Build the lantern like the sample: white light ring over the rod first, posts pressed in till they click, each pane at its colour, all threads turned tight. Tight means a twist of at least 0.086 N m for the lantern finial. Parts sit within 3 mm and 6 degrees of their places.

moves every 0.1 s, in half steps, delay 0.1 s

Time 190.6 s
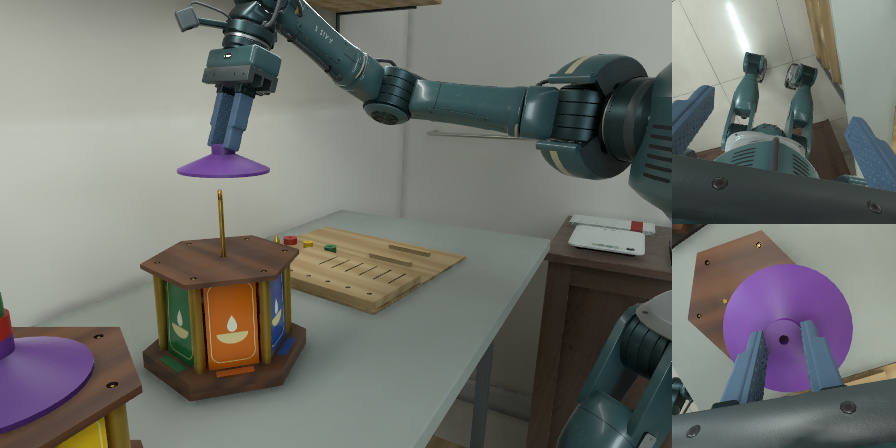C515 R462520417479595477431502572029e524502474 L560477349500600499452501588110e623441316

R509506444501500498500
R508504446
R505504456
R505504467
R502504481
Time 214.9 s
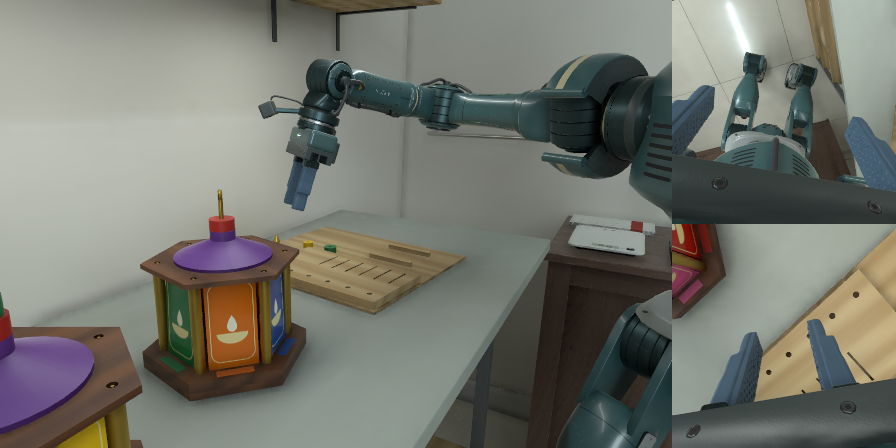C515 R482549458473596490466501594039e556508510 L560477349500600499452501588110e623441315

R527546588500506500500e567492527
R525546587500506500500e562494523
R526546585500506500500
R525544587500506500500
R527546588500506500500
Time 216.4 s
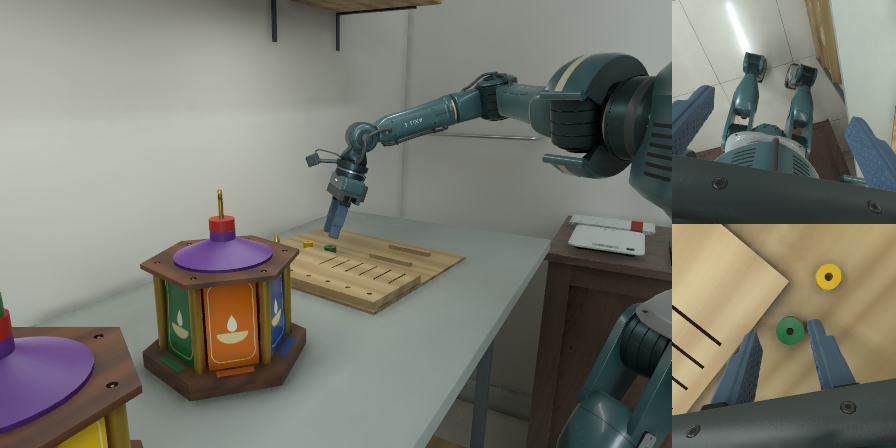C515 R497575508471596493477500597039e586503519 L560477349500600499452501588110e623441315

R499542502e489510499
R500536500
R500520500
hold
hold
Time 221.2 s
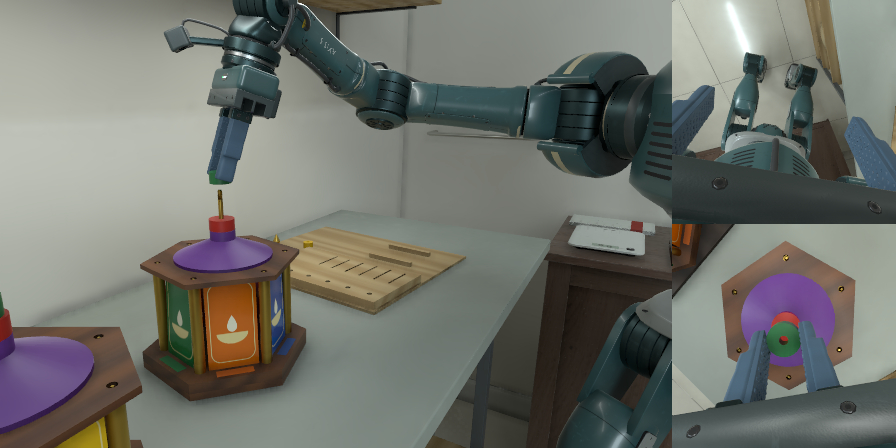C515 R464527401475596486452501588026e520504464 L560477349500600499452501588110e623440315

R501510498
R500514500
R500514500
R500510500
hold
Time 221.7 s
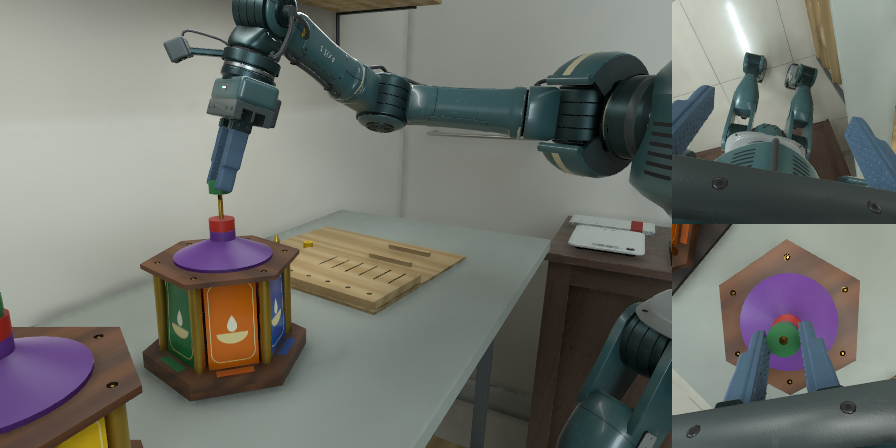C515 R464531401475596486452500588026e520505465 L560477349500600499452501588110e623440315

hold
hold
R500512500
R500524500
R502530501
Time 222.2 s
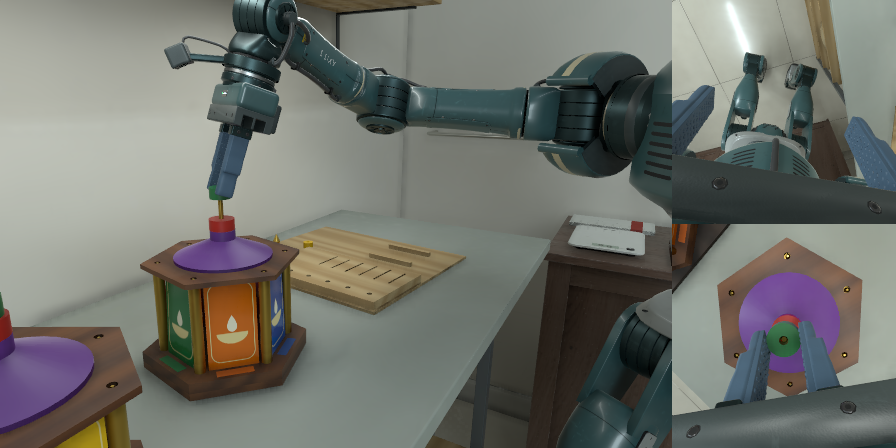C515 R464533401475596486453500588026e520506465 L560477349500600499452501588110e623440315

R502526501
R500522500
R500516500
R500510500
hold
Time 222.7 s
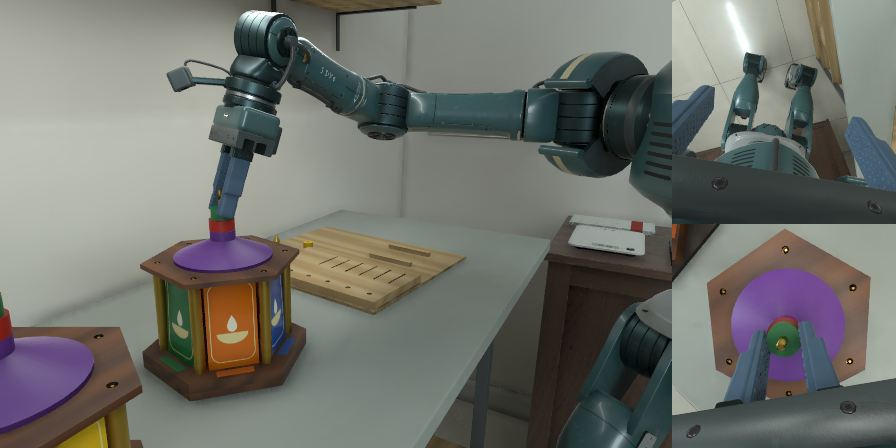C515 R464538401474596486453500588026e521508466 L560477349500600499452501588110e623440315

hold
R500502500501500498514
hold
hold
hold
R502496501
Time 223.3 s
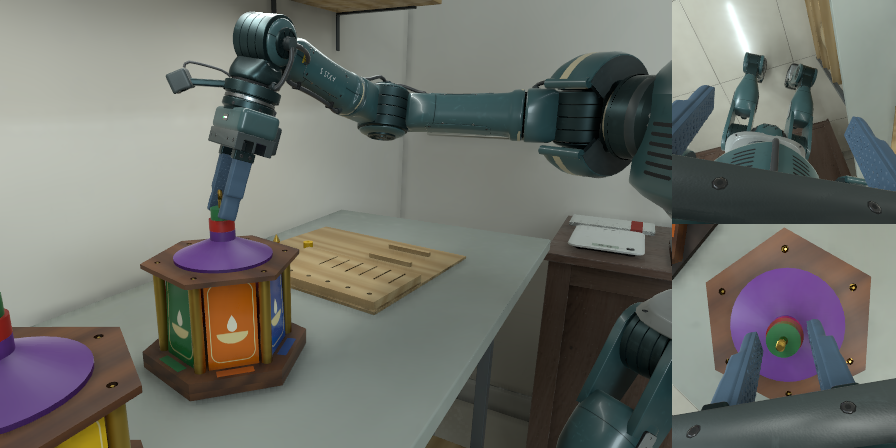C515 R464539401475596486453501588040e521509466 L559477349500600499452501588110e623440315

R505480503
R509458504
R508436506500504500500
R506426512501508503500
R507454541502516501500
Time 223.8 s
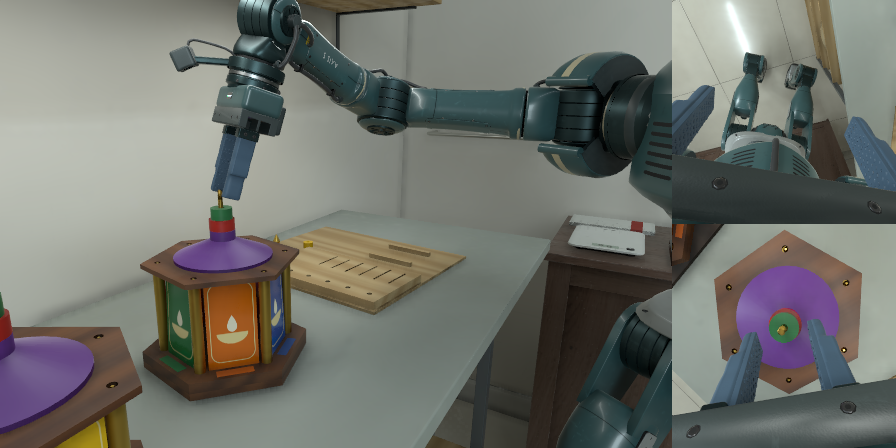C515 R466530402475596486453501589040e521505466 L560476349500600499452501588110e623440315

R511494574500524500494
R513526593498526499500
R514540595500524500500
R515544594500522500500
R516546592501522498500
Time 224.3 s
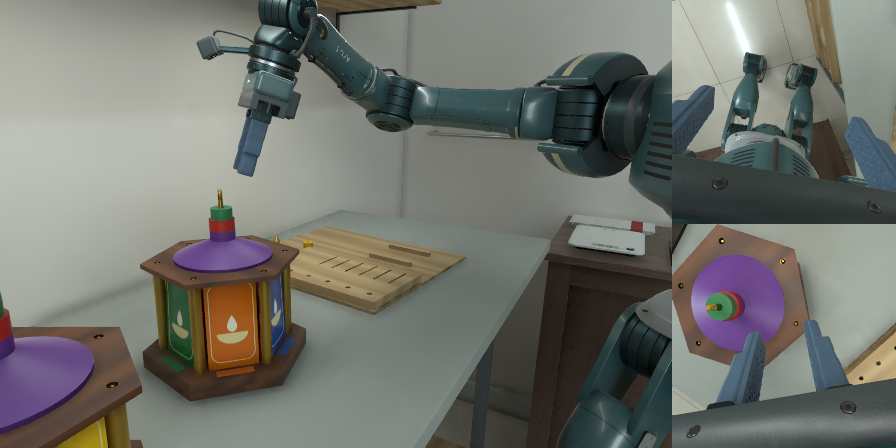C515 R468529421472596492472500596034e527506480 L559477349500600499452501588110e623440315

R516546592501522498500
R515546594500522500500
R515546594500522500500
R516544592501524498500
R514544591501524498500
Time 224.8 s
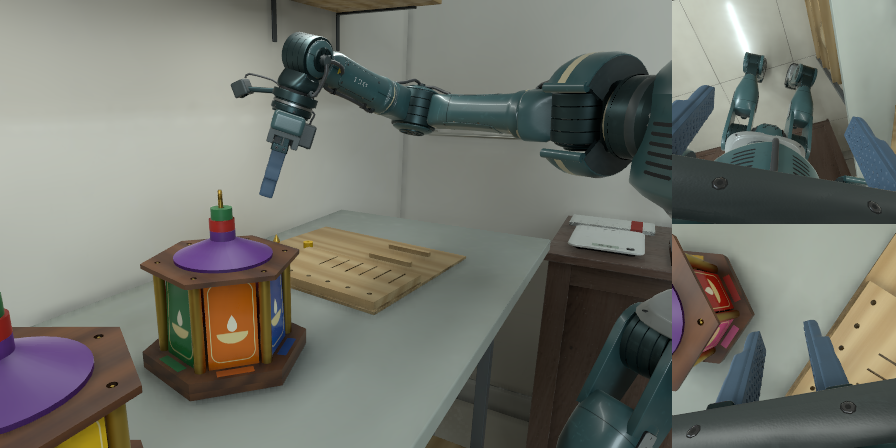C515 R472540444470595498491500600034e541509498 L559477349500600499452501588110e623440315

R514544591500522500500
R515546594500522500500
R517546595500524500500
R516544592500524500500e550494530
R516544592500522500500e545498526
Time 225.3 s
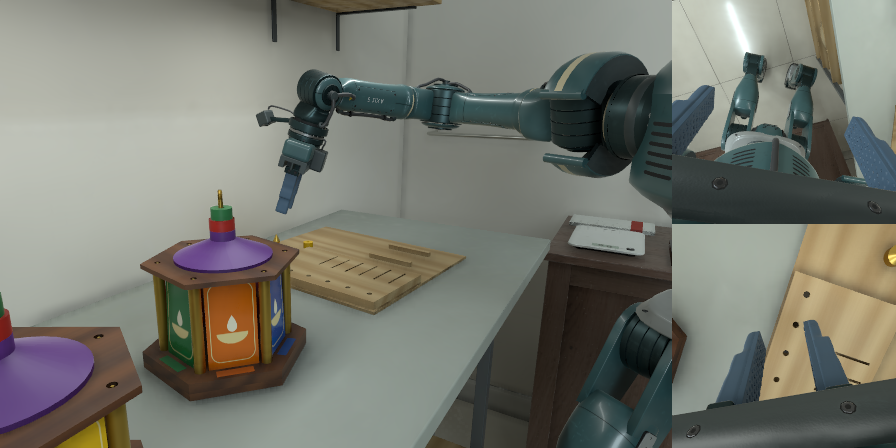C515 R477554472471595505515499599034e556507510 L560477349500600499452501588110e623440315

R513544593500522500500
R515544594500524500500
R516546592500524500500
R516544592500522500500
R515542589502522501500
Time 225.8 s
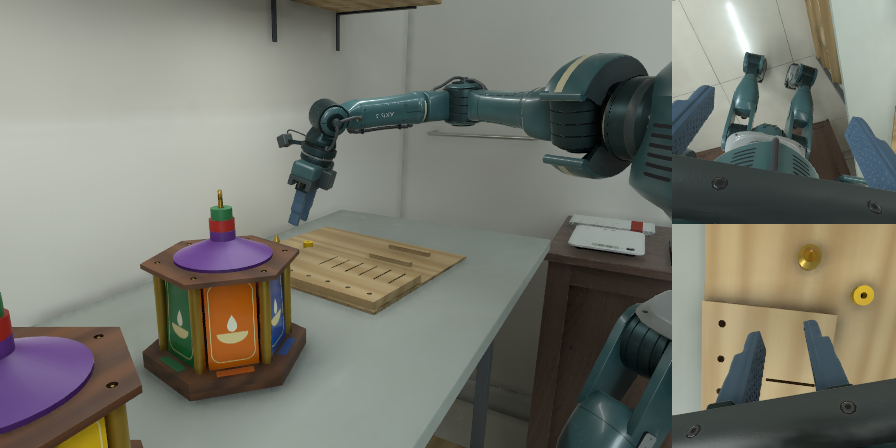C515 R481564495472595511534499594034e567506515 L560477349500600499452501588110e623441316

R513538584502520501500
R511530565500516500500
R508520544500512500500
R503510521
hold
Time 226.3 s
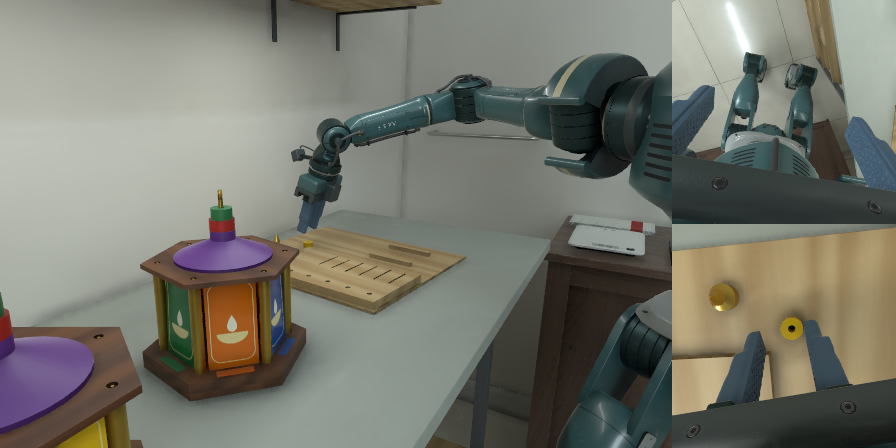C515 R484574516474595516551499586034e571504516 L560477349500600499452501588110e623441316

R500500500
hold
R500504500
R501518498
R500534496500502500500
R501540498
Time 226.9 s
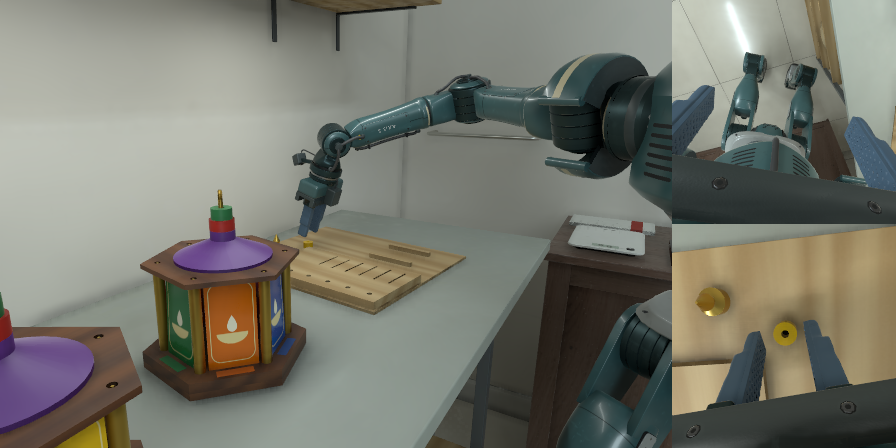C515 R485578518475595517552498585034e571504516 L560477349500600499452501588110e623441316

R500536500
R500522500
R501508498
hold
R500500500500500500466
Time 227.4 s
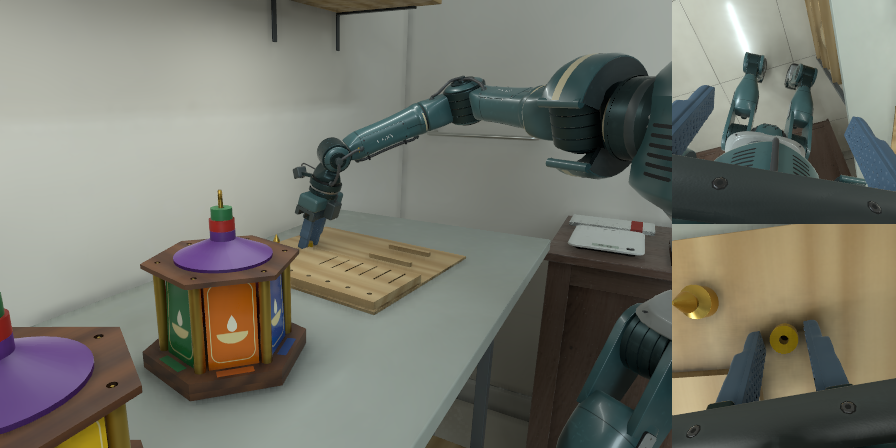C515 R485584517475595517552498585034e569505515 L560477349500600499452501588110e623441316

hold
hold
hold
hold
hold
R500482496500498500500e507506503
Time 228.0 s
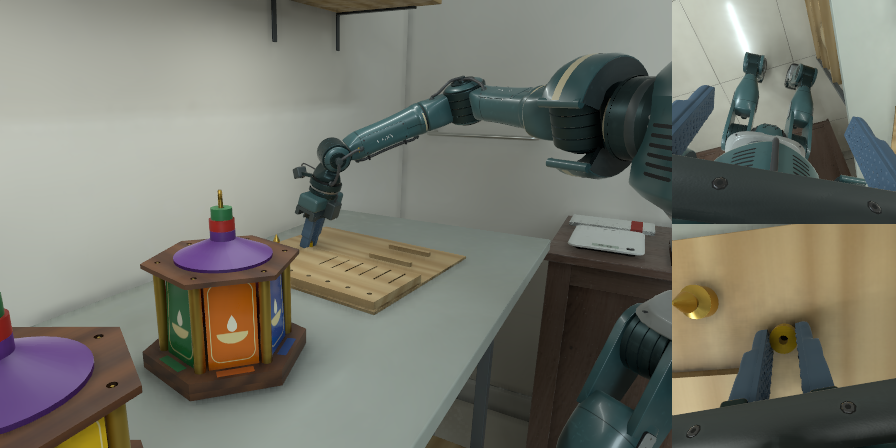C515 R485584518475595517552498585021e569505515 L560477349500600499452501588110e623441316

R499464488500496500500
R494458466500492500500
R491460440500484500500
R488458419500478500500
R488456410500476500500
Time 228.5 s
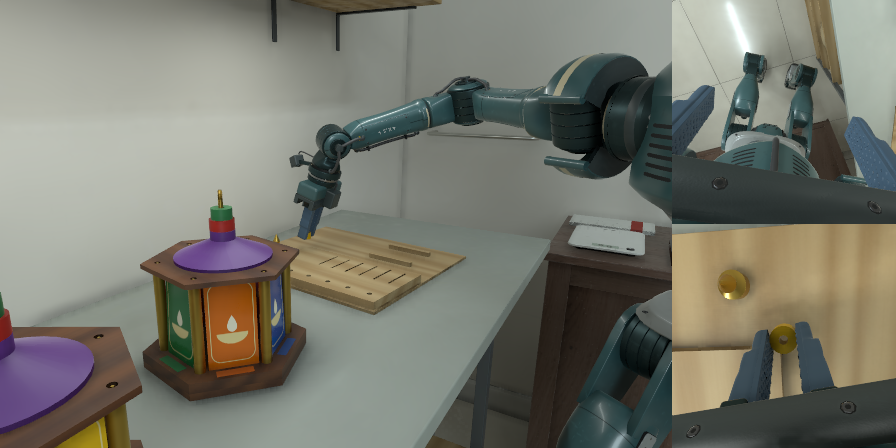C515 R484576510474595516546498589021e570505516 L560476349500600499452501588110e623441316

R485456406498476499500
R487458407499476497500
R488458405501476498500
R486456405500476500500
R485456406500474500500
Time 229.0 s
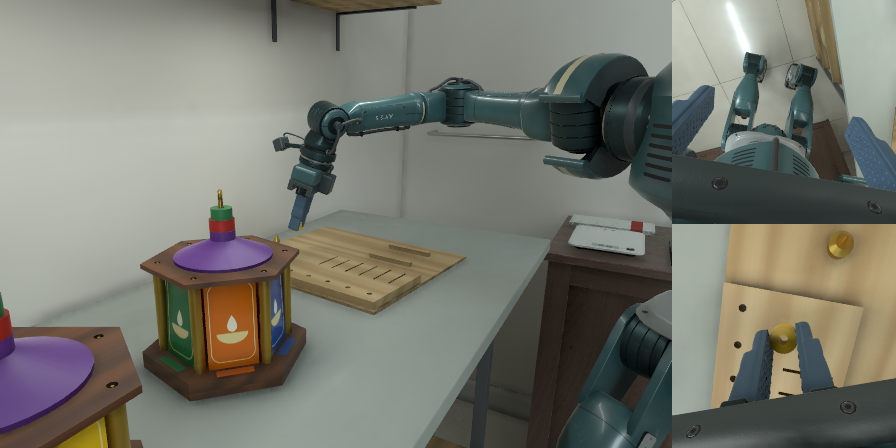C515 R480564485472596509525498597021e563506513 L559477349500600499452501588110e623441316

R487458407500474500500
R487458407500476500500
R488456405498476499500
R488456405498476499500
R487458407500476500500
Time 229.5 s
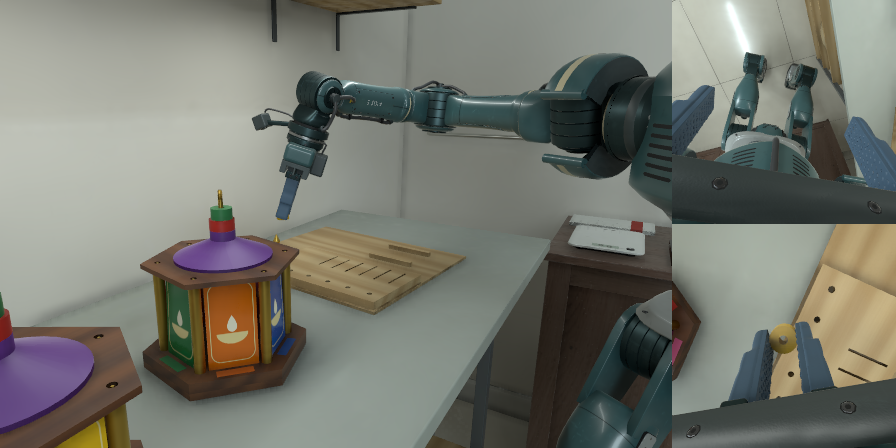C515 R476552459471596502502499600021e550509506 L560477349500600499452501588110e623441316

R487458407500476500500e445496452 Le498500499
R487456407499476502500e447490448
R487456407499474502500e450492443
R487458407500474500500e449490436
R488456405500476500500
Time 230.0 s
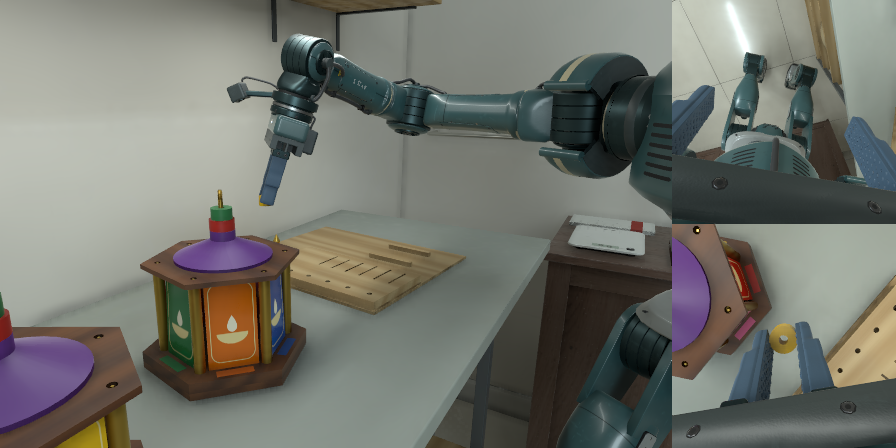C515 R473541433472596494478499598021e535509492 L560476349500600499452501588110e623441315

R487456407500476500500
R487458412499478502500
R489462417499478502500
R493472437500484500500
R494480457500488500500
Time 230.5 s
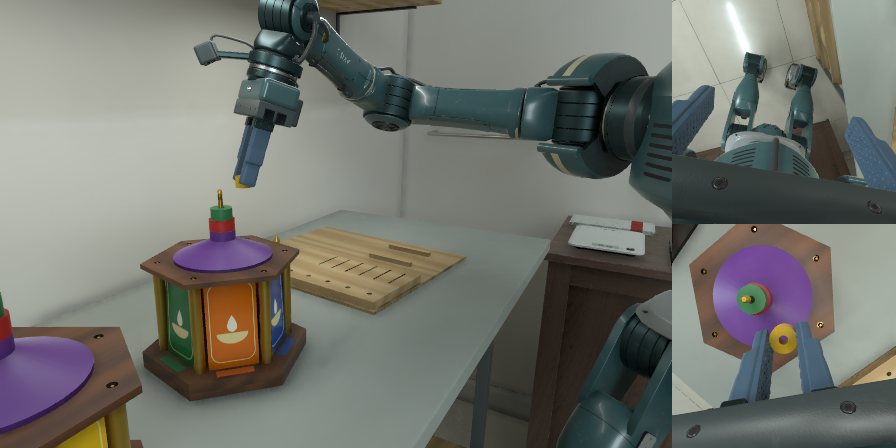C515 R470530410474596488459500591021e523505473 L560477349500600499452501588110e623441315

R497490479
hold
hold
hold
hold
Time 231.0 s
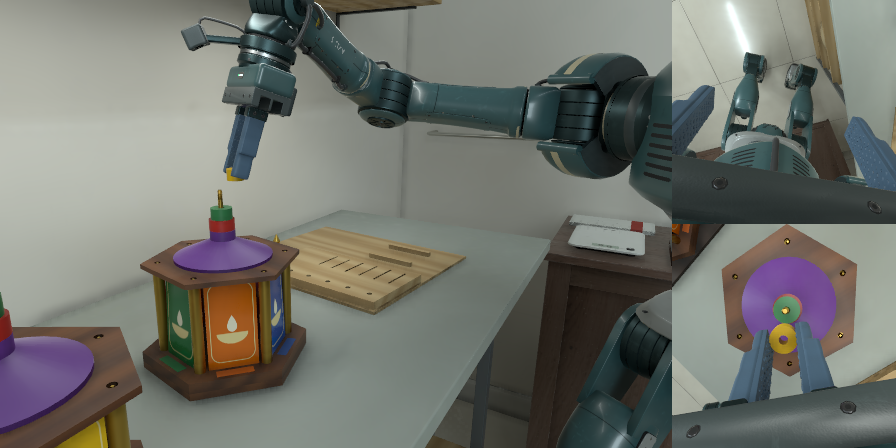C515 R469527402475596486452500588021e521503467 L560477349500600499452501588110e623441315

R490502497
R480502495
R479502492
R483502494
R488504497
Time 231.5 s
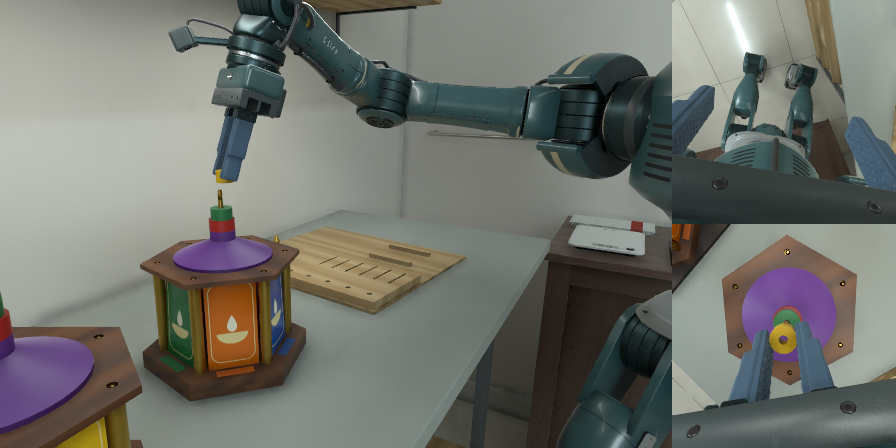C515 R465527401475596486452500588021e521503465 L559477349500600499452501588110e623441315

R492506498
R496510498
R498512499
R500514500
R502514501
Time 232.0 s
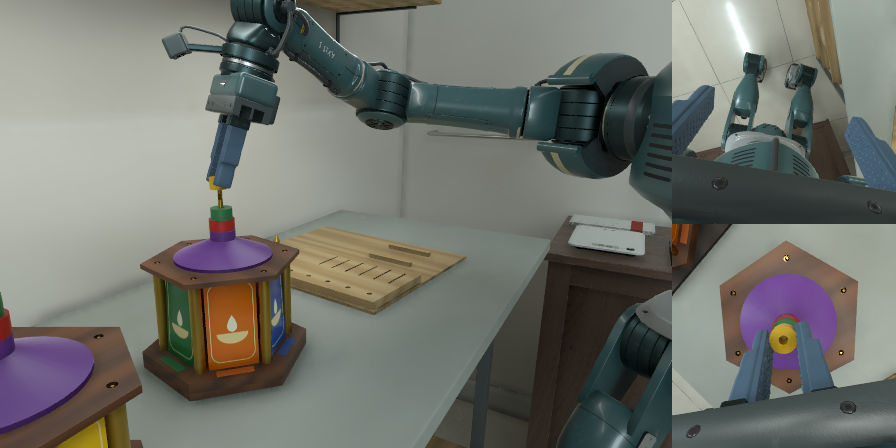C515 R464529401475596486452500588021e520504464 L560477349500600499452501588110e623441315

R502510501
R500504500
hold
hold
R500510500
R500520500
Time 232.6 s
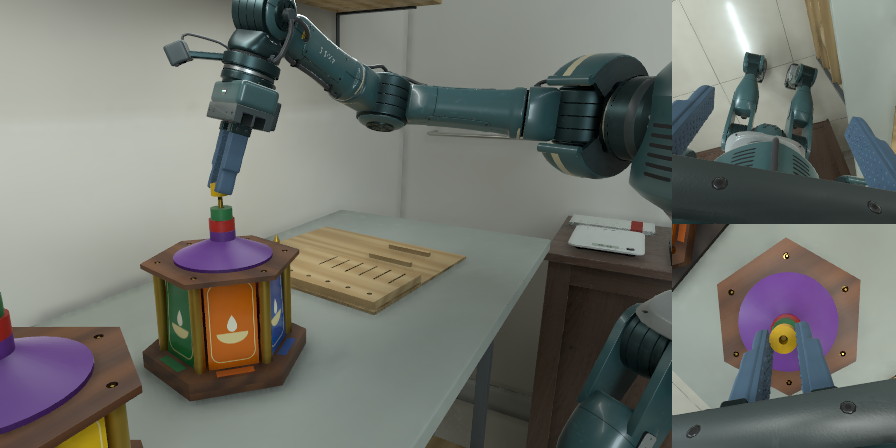C515 R464531401475596486452500588021e520505465 L560477349500600499452501588110e623441315

R500522500
R500516500
R500508500
hold
hold
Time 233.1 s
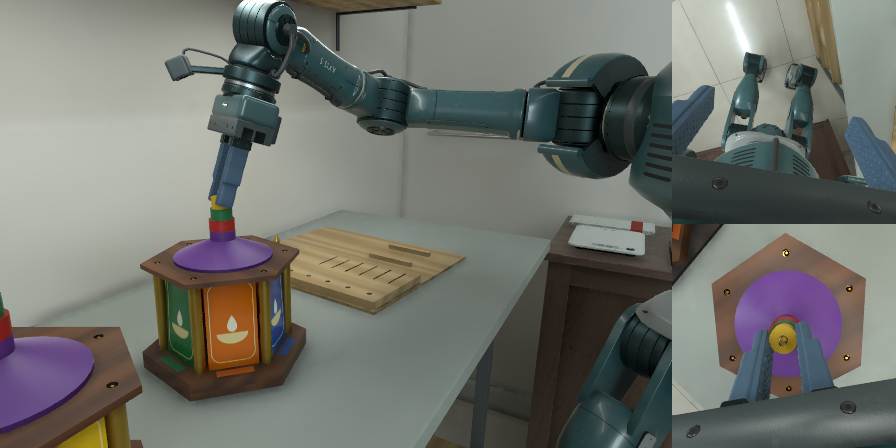C515 R464535401475596486452500588021e521506466 L560477349500600499452501588110e623441315

hold
R500502500500500500514
hold
hold
hold
R502496501
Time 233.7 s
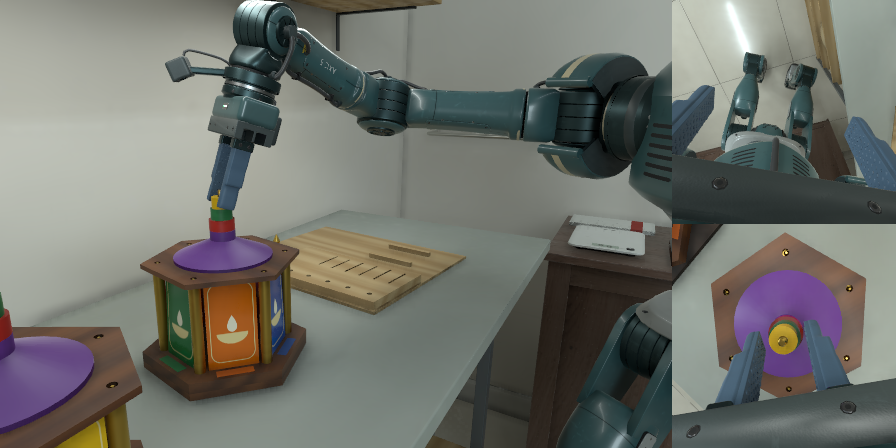C515 R464536401475596486452500588035e521507466 L560477349500600499452501588110e623441315

R505478503
R508456506
R506430505501500498500
R505420509502500496500
R503448539503500495500
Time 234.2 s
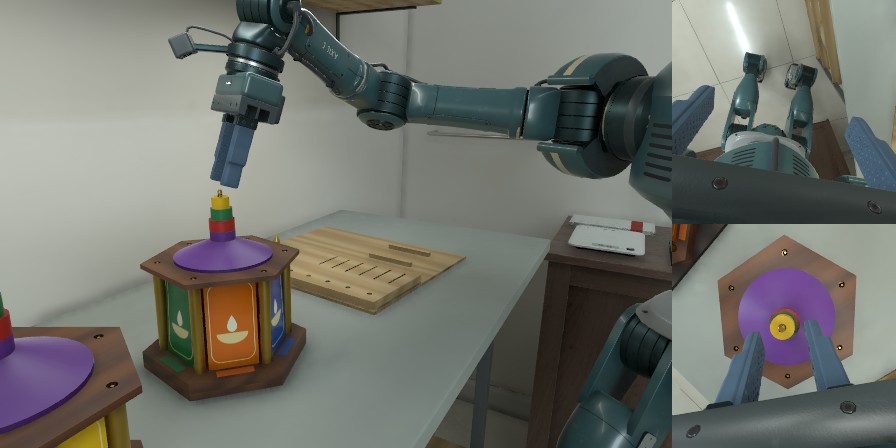C515 R465529402475596486452500588035e521503465 L560477349500600499452501588110e623441315

R502488574503500493503
R502524594503500493500
R501544596503500493500
R502552594503500493500
R502552594505500494500
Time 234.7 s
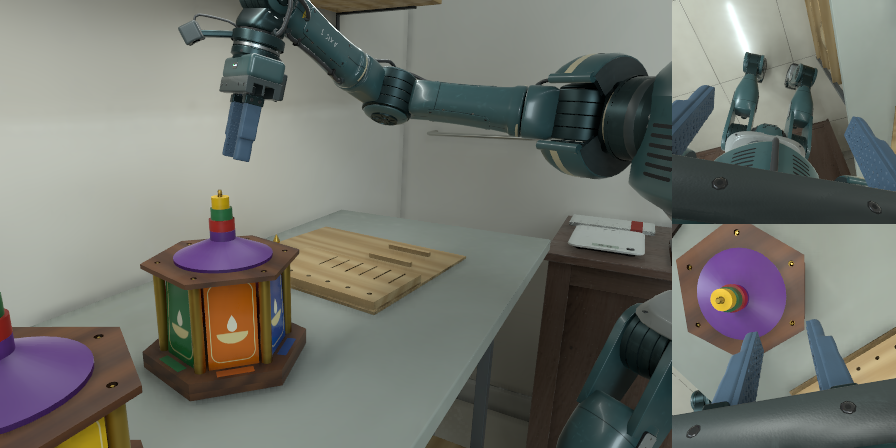C515 R466525421481598489452501588038e525503475 L560477349500600499452501588110e623441315

R503552597505500494500
R503552597503500493500
R502552594503500493500
R502552594503500493500
R501550596503500493500
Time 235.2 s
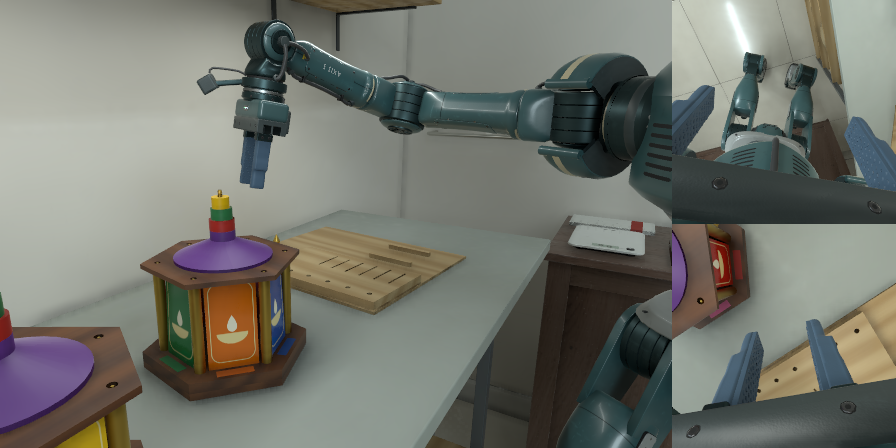C515 R467539447487599492452500588038e534508490 L560477349500600499452501588110e623441315

R501550596505500494500
R501550596504500495500
R501552596504500495500
R501552596503500493500
R501550596503500493500
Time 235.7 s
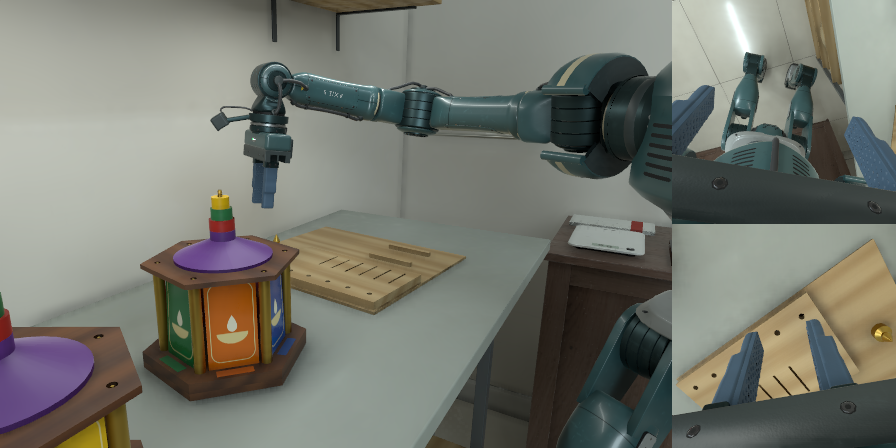C515 R467553473493600496452500588038e542510499 L560477349500600499452501588110e623441315

R503550597505502494500
R501550596505502494500
R501548591504500495500
R502546585504498495500
R500536569504500495500
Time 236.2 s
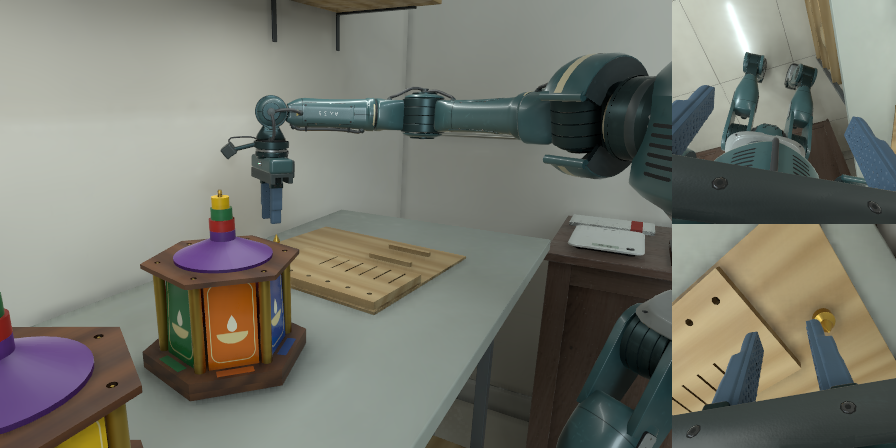C515 R468565497499600498453501588038e544512501 L560476349500600499452501588110e623441315

R498522546
R500510522
hold
R500500500
hold
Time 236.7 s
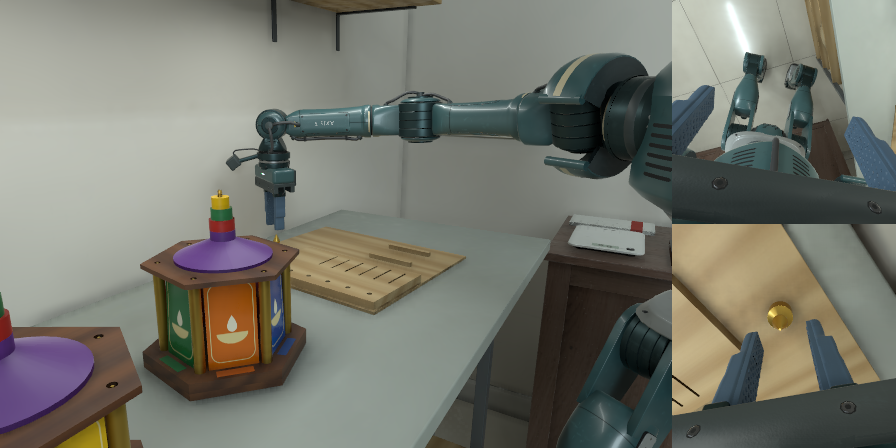C515 R468572510501600500452500588038e542513499 L560476349500600499452501588110e623441315

R500502500
R502516496
R505532494
R504544495499498497500
R503546499
R501542498
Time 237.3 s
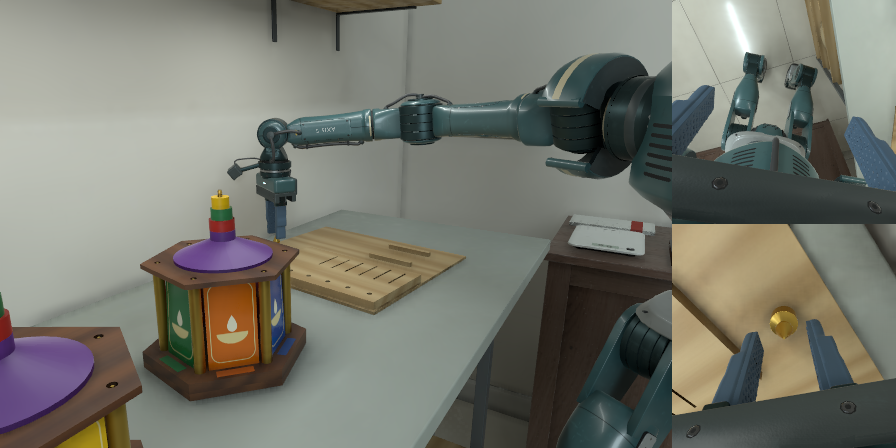C515 R469578509502600500452501588038e542515499 L560476349500600499452501588110e623441315

R501534498
R500518500
R500506500
hold
R500500500500500500462
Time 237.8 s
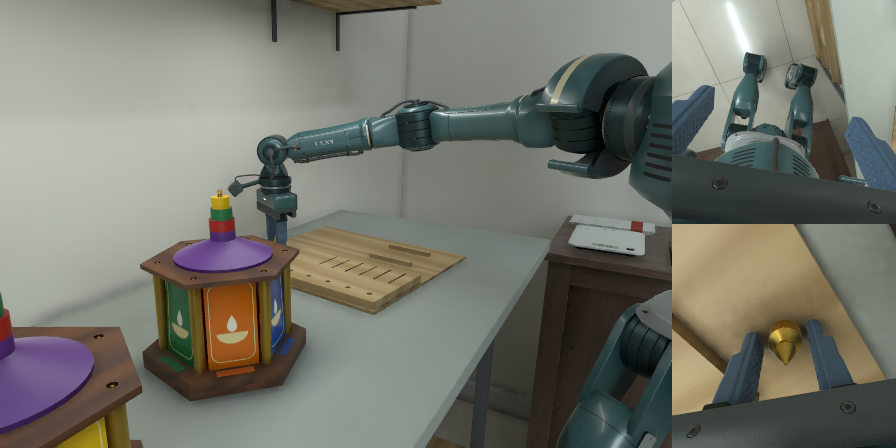C515 R469585509502600500452501588038e541517498 L560477349500600499452501588110e623441315

hold
hold
hold
hold
hold
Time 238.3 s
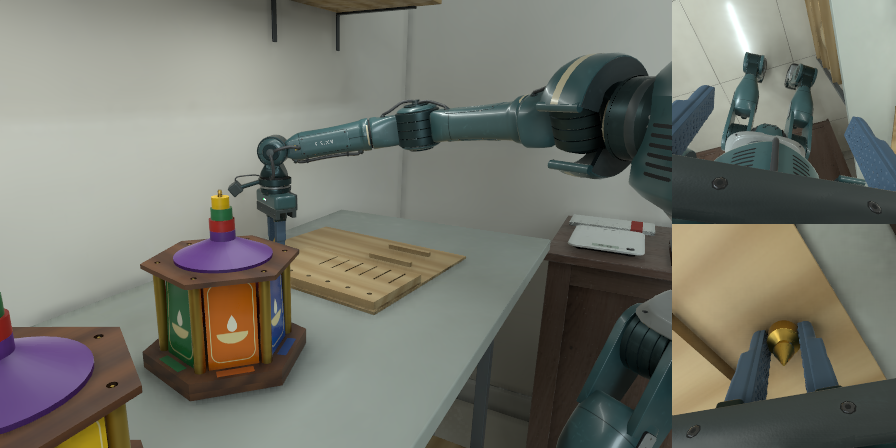C515 R469585509502600500452501588025e541517498 L560477349500600499452501588110e623441315

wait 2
R500488500
R500478500
R500476500
R500478500
hold
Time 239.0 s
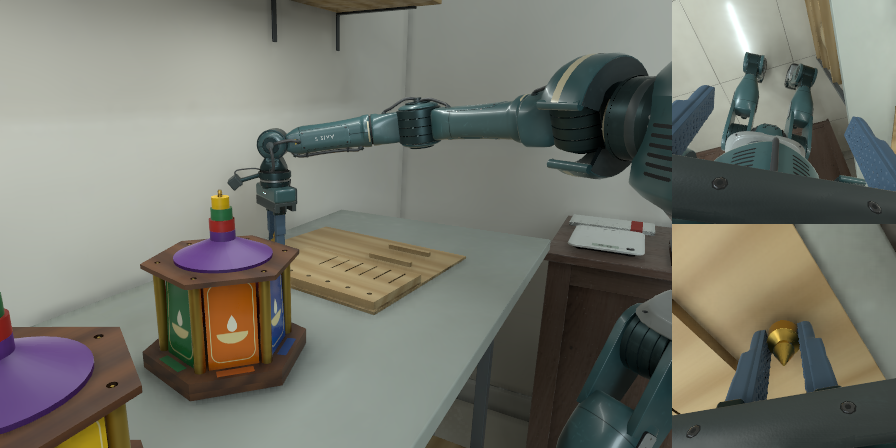C515 R469582509502600500452501588024e542516498 L560477349500600499452501588110e623441315

R500496500
hold
hold
Re497486501
hold
hold
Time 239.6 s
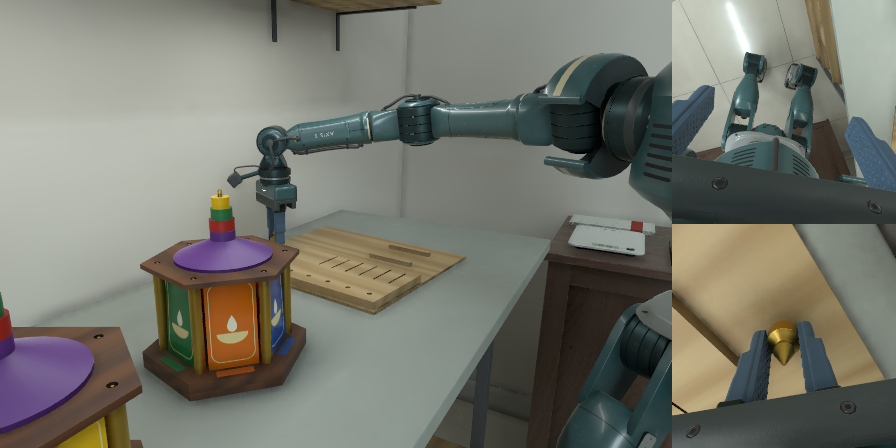C515 R469580509502600500452501588024e542514499 L559477349500600499452501588110e623441315

R502502501e499488502
Re500484500
R501500498
Re496488498 Le500500500
R502502501
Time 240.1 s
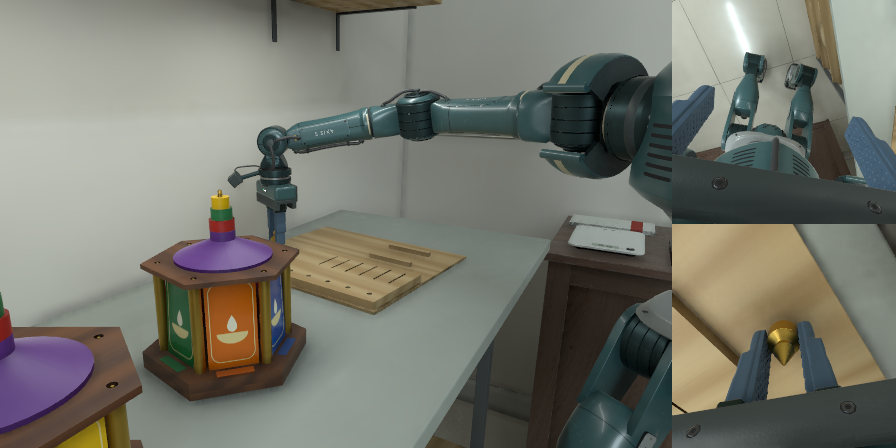C515 R469580509502600500452501588024e541512499 L560477349500600499452501588110e623441315

Re497484496 Le500500500
hold
Re495484493
R502502501
R500500500498502499500e495486496 Le500500500
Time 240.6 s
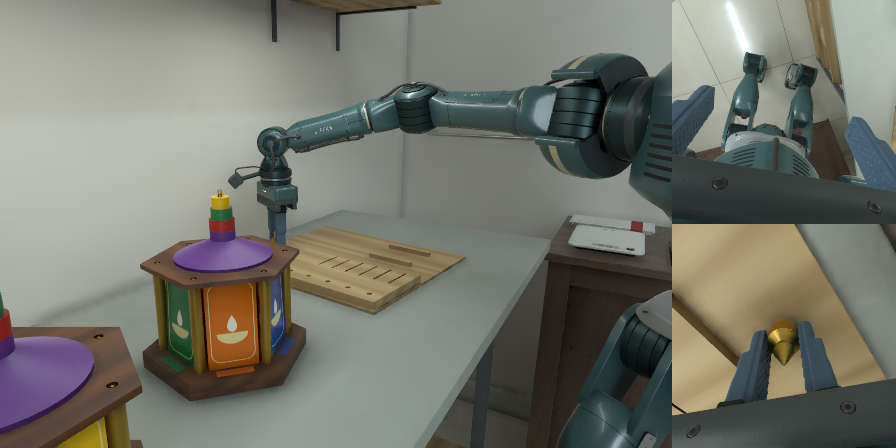C515 R469580509501600501452500587024e540508498 L559477349500600499452501588110e623441315

Re495486491
R500498500500500500500
hold
hold
hold
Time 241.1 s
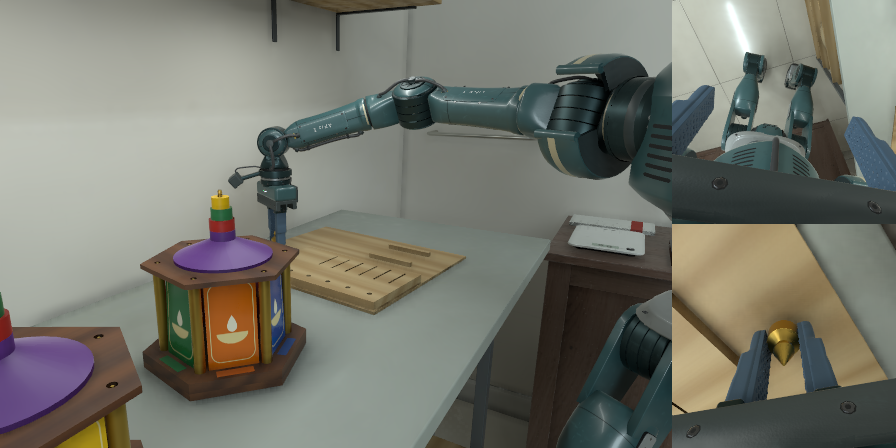C515 R469580509502600500452501588024e540505497 L560476349500600499452501588110e623441315

R501490480500492500500
R499478455500484500500
R498464430500476500500e506498510
R497454414500470500500e505502507
R496450407500466500500e496498498
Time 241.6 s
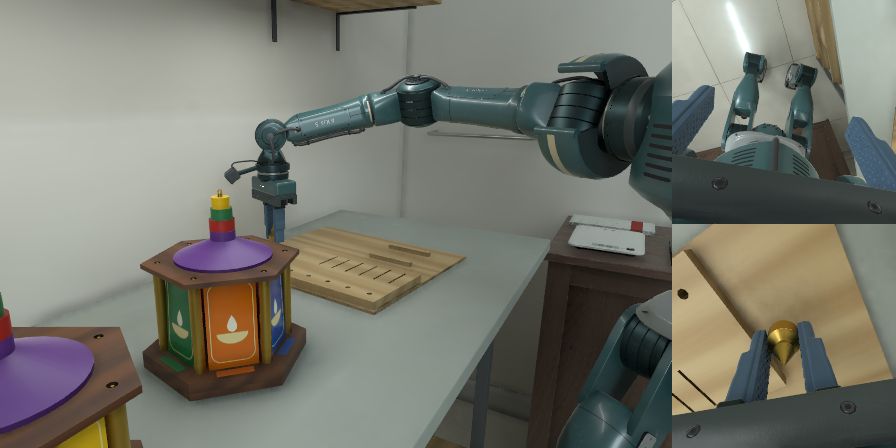C515 R468574498502600500440501580024e541505498 L560476349500600499452501588110e623441315

R497450405498466499500e492486489
R497450403498464499500e484482483
R497450403501464498500
R497452403501466498500
R497450403500466500500
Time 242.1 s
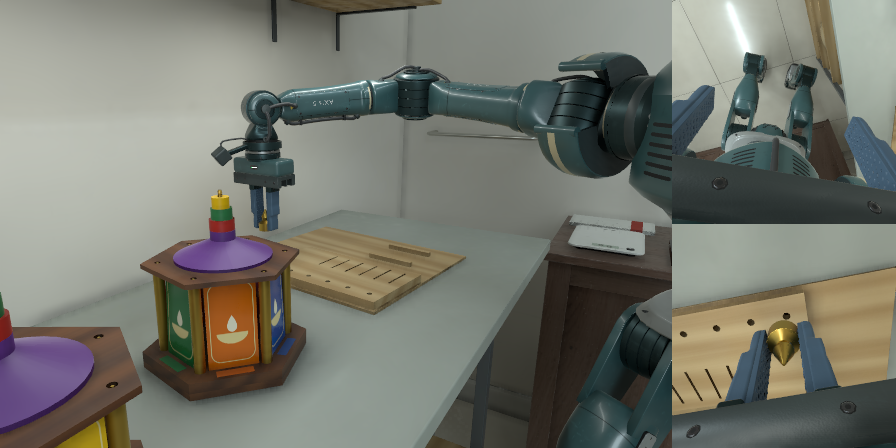C515 R467561472502600501417501556024e538501495 L560476349500600499452501588110e623441315

R497450405498466499500
R497450405498466499500
R497450405500466500500
R497450405500464500500e474468448
R497450405500464500500e473466441
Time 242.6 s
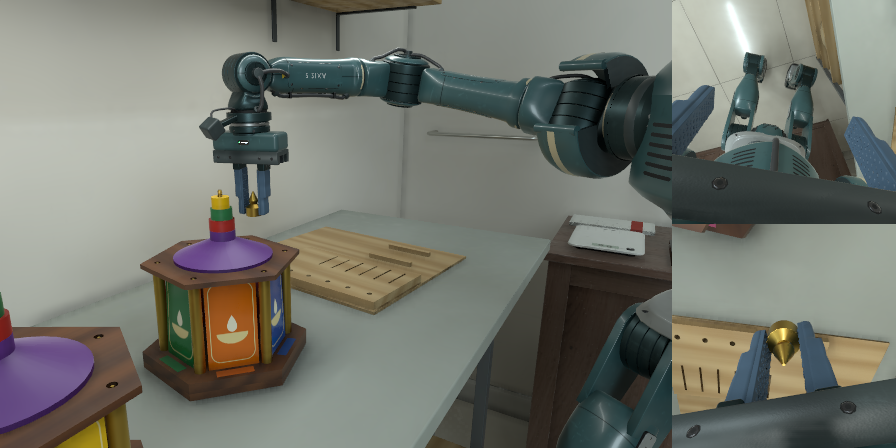C515 R467548445502600501404502526024e531495485 L559477349500600499452501588110e623441315

R496450407500466500500e475470437
R495450404500466500500e476472431
R497452405500466500500e478470425
R497454410500466500500e483470423
R496454416500470500500e488474423
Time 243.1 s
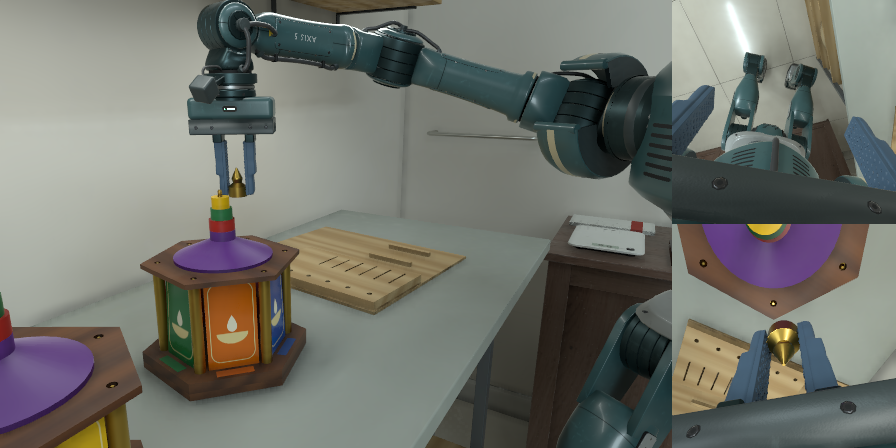C515 R466534419502600502400503493024e524487466 L559477349500600499452501588110e623441315

R497462432500476500500
R497476454499484502500
R497490479499492502500
R498496495
R500500500
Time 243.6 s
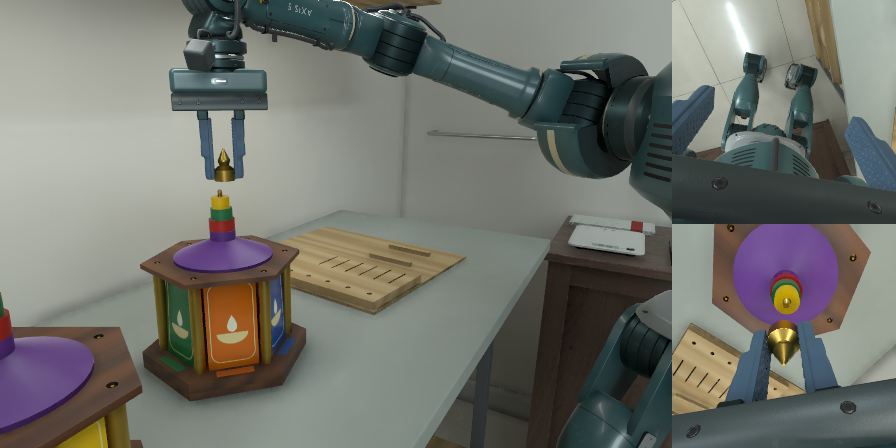C515 R465527406502600502403502477024e522482452 L560477349500600499452501588110e623441315

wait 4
R499500502
hold
hold
hold
R499498488
R499498479498500499500
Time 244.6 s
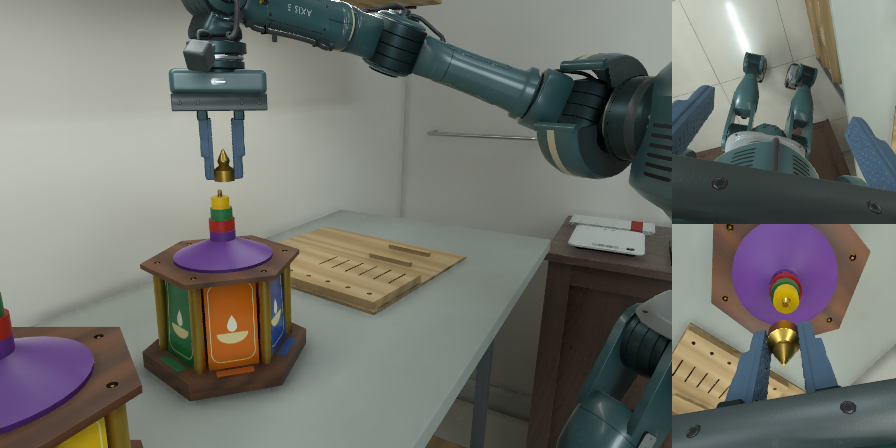C515 R465527406502600502403502477024e522482452 L560477349500600499452501588110e623441315

R499500475
R499500479
R498502486
R499504493
R500508496
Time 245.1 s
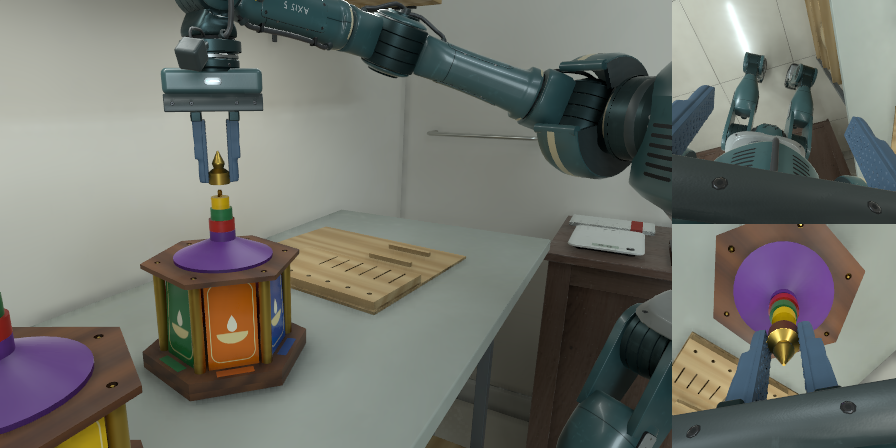C515 R464528401502600501403502477024e522483447 L560477349500600499452501588110e623441315

R500510500
R500512500
R500514500
R500510500
hold
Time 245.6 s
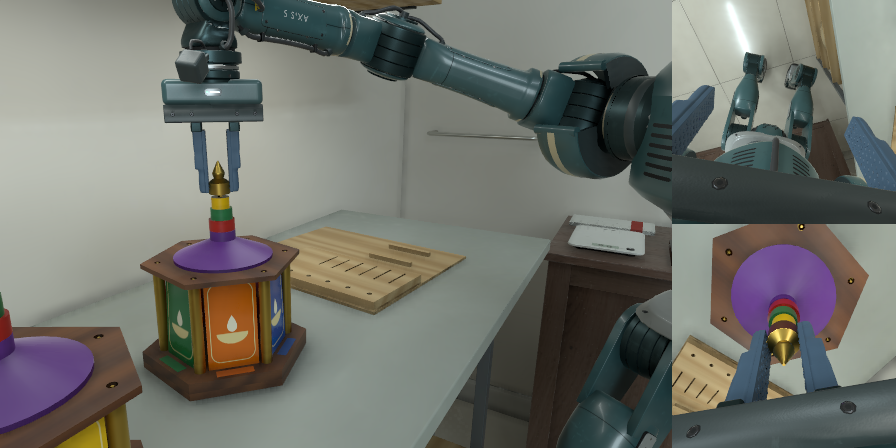C515 R464531400502600501403502477024e521484447 L560477349500600499452501588110e623441315

hold
R500502500500542500505
R502504501500586500500
R502504501500604500500
R502504501500604500500
